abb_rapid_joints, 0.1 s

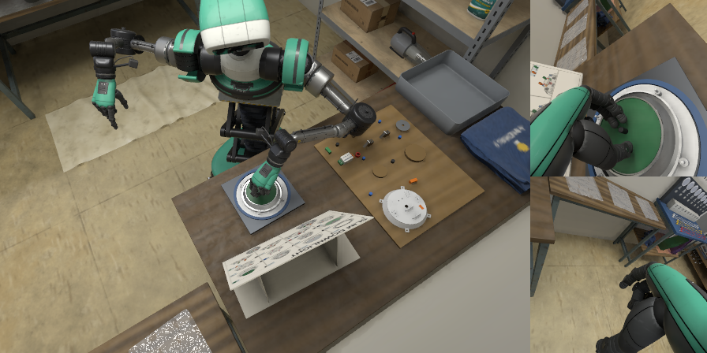R joints 122 105 -69 129 -85 87 -155, 398 -382 1013, 0 0 -100, 100 1 0, 55, tips 15 -1 125, 15 94 125, 6 43 74, -10 40 66, -22 39 60. L joints 73 58 -51 121 68 -73 19, 522 146 855, 0 3 -100, -81 59 1, 26, tips 15 -27 124, 24 -67 125, 6 -68 125, -10 -40 65, -22 -40 57. Torso joints 134. Base. Camera 1045 279 1870, -49 -11 -87, -17 98 -3
T_ROB_R: MoveAbsJ [122.2,105.2,-69.2,129.5,-85.2,86.9,-155.2], vmax, fine, tool0;
T_ROB_R: g_MoveTo 54.9;
T_ROB_R: Set_thumb [15.0,-1.0,124.5];
T_ROB_R: Set_index [14.8,94.4,125.1];
T_ROB_R: Set_middle [6.1,43.4,74.5];
T_ROB_R: Set_ring [-9.7,40.4,66.0];
T_ROB_R: Set_little [-21.6,39.2,60.0];
T_ROB_L: MoveAbsJ [73.4,58.3,-51.0,121.1,67.8,-73.3,19.3], vmax, fine, tool0;
T_ROB_L: g_MoveTo 26.0;
T_ROB_L: Set_thumb [15.2,-26.8,124.3];
T_ROB_L: Set_index [23.7,-67.3,125.3];
T_ROB_L: Set_middle [6.3,-68.2,125.4];
T_ROB_L: Set_ring [-9.6,-39.6,64.7];
T_ROB_L: Set_little [-21.5,-39.6,57.5];
Set_torso [134.0];
Set_base [0.0,0.0,0.0];

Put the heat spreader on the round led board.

T_ROB_R: g_MoveTo 54.5;
T_ROB_R: Set_thumb [15.1,-0.9,124.5];
T_ROB_R: Set_index [14.6,94.2,125.9];
T_ROB_R: Set_middle [6.1,43.4,74.6];
T_ROB_R: Set_ring [-9.7,40.4,66.5];
T_ROB_R: Set_little [-21.4,39.2,60.1];
T_ROB_L: g_MoveTo 26.4;
T_ROB_L: Set_thumb [15.2,-26.7,125.0];
T_ROB_L: Set_index [23.9,-67.1,125.4];
T_ROB_L: Set_middle [6.5,-67.4,125.4];
T_ROB_L: Set_ring [-9.6,-40.6,65.7];
T_ROB_L: Set_little [-21.0,-39.6,58.9];
Set_base [0.1,-0.2,0.0];
